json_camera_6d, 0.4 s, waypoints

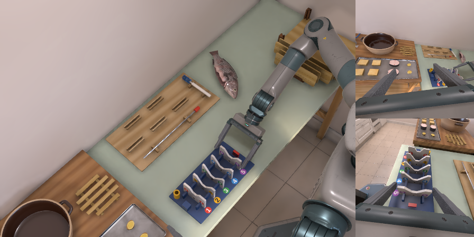R 211 148 1743, -45 83 34, -73 -56 39, 124. L -64 391 1310, -38 -25 89, 64 -76 6, 128. Base. Camera 1619, -3 -55 -84
{"right": {"position": [0.211, 0.148, 1.743], "rotation": [-0.516, 0.074, -0.854, -0.730, -0.559, 0.393], "gripper": 0.124}, "left": {"position": [-0.064, 0.391, 1.310], "rotation": [-0.664, -0.596, -0.451, 0.644, -0.763, 0.058], "gripper": 0.128}, "base": [0.000, 0.000, 0.000]}

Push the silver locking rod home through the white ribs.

{"right": {"position": [0.200, 0.070, 1.740], "rotation": [-0.507, 0.052, -0.860, -0.729, -0.559, 0.396], "gripper": 0.124}, "left": {"position": [-0.064, 0.391, 1.310], "rotation": [-0.664, -0.596, -0.451, 0.644, -0.762, 0.059], "gripper": 0.128}, "base": [0.000, 0.000, 0.000]}
